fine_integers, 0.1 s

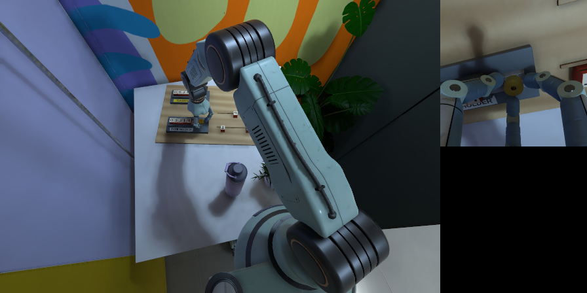R 550 177 805, -1 0 -100, -85 -53 1, 30, tips 0 -23 147, 19 11 146, -20 11 146. Base. Head -12 63. Camera 31 197 1545, 44 -9 -89, -21 -98 0
54971,17698,80481,27453,-15150,-84,2972,0,-2308,14677,1927,1120,14619,-2049,1088,14604,0,0,0,-2107,11019

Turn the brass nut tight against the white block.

54975,17706,80457,27460,-15139,-82,3375,0,-2563,14606,2153,1205,14615,-2161,1156,14612,-10,-6,0,-2108,11013
